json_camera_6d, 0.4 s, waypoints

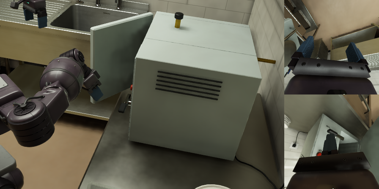R -168 4 1218, 44 70 56, -59 -25 77, 0. L -466 -323 1416, -9 82 56, -73 -43 52, 94. Camera 1808, 9 -82 -56
{"right": {"position": [-0.168, 0.004, 1.218], "rotation": [-0.681, 0.666, -0.304, -0.587, -0.249, 0.770], "gripper": 0.000}, "left": {"position": [-0.466, -0.323, 1.416], "rotation": [-0.674, 0.365, -0.642, -0.733, -0.434, 0.523], "gripper": 0.094}}

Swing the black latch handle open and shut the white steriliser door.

{"right": {"position": [-0.142, 0.068, 1.295], "rotation": [-0.561, 0.822, -0.100, -0.429, -0.185, 0.884], "gripper": 0.000}, "left": {"position": [-0.465, -0.323, 1.417], "rotation": [-0.674, 0.364, -0.643, -0.733, -0.435, 0.523], "gripper": 0.094}}
